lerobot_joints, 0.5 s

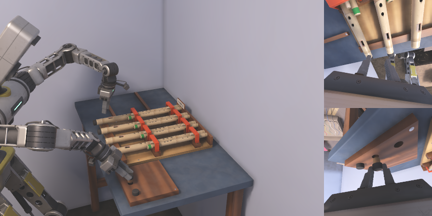R joints 104 23 -127 103 -137 57 -73, 558 -100 66, 71 -1 -71, 3 100 1, 26. L joints 114 60 -113 103 -74 94 34, 399 307 148, -17 2 -98, -10 -100 0, 40. Torso joints 359. Base. Camera 744 -1320 988, -4 89 -45, 100 4 0
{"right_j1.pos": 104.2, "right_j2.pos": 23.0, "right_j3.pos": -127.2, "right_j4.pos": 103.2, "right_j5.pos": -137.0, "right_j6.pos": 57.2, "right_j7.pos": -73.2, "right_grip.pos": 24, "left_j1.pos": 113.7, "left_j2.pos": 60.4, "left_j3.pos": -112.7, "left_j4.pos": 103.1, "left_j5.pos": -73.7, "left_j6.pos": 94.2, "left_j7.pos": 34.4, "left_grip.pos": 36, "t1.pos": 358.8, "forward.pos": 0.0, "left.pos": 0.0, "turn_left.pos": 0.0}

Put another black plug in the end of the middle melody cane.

{"right_j1.pos": 97.5, "right_j2.pos": 20.3, "right_j3.pos": -112.0, "right_j4.pos": 109.8, "right_j5.pos": -131.1, "right_j6.pos": 70.9, "right_j7.pos": -32.2, "right_grip.pos": 13, "left_j1.pos": 113.6, "left_j2.pos": 60.5, "left_j3.pos": -112.7, "left_j4.pos": 103.1, "left_j5.pos": -73.8, "left_j6.pos": 94.1, "left_j7.pos": 34.4, "left_grip.pos": 36, "t1.pos": 359.3, "forward.pos": 0.1, "left.pos": 0.0, "turn_left.pos": 0.0}
